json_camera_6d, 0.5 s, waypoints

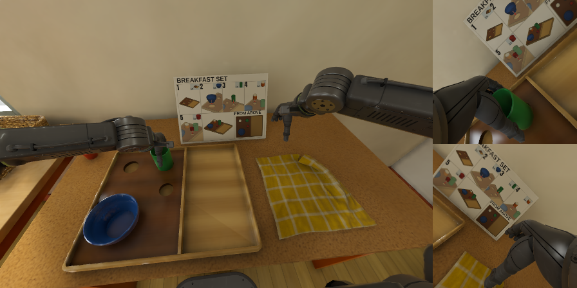R 207 -52 514, 0 70 71, -10 -71 70, 81, tips 13 -10 103, 18 89 104, 3 90 105, -11 90 102, -24 88 86. L -190 34 554, 0 70 71, 9 71 -70, 79, tips 13 7 104, 18 -84 106, 3 -86 106, -11 -83 102, -23 -82 89. Base. Camera 505, 0 -70 -71
{"right": {"position": [0.207, -0.052, 0.514], "rotation": [-0.995, 0.072, -0.072, -0.102, -0.708, 0.698], "gripper": 0.081, "thumb": [0.013, -0.010, 0.103], "index": [0.018, 0.089, 0.104], "middle": [0.003, 0.090, 0.105], "ring": [-0.011, 0.090, 0.102], "little": [-0.024, 0.088, 0.086]}, "left": {"position": [-0.190, 0.034, 0.554], "rotation": [0.996, -0.064, 0.062, 0.089, 0.708, -0.701], "gripper": 0.079, "thumb": [0.013, 0.007, 0.104], "index": [0.018, -0.084, 0.106], "middle": [0.003, -0.086, 0.106], "ring": [-0.011, -0.083, 0.102], "little": [-0.023, -0.082, 0.089]}, "base": [0.000, 0.000, 0.000]}

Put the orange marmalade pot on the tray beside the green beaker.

{"right": {"position": [0.207, -0.052, 0.514], "rotation": [-0.995, 0.072, -0.072, -0.102, -0.709, 0.698], "gripper": 0.081, "thumb": [0.013, -0.010, 0.103], "index": [0.018, 0.089, 0.104], "middle": [0.003, 0.090, 0.105], "ring": [-0.011, 0.090, 0.102], "little": [-0.024, 0.088, 0.086]}, "left": {"position": [-0.201, -0.002, 0.534], "rotation": [0.996, -0.064, 0.062, 0.089, 0.707, -0.701], "gripper": 0.077, "thumb": [0.013, 0.004, 0.105], "index": [0.018, -0.085, 0.105], "middle": [0.003, -0.086, 0.106], "ring": [-0.011, -0.083, 0.102], "little": [-0.024, -0.083, 0.088]}, "base": [0.000, 0.000, 0.000]}
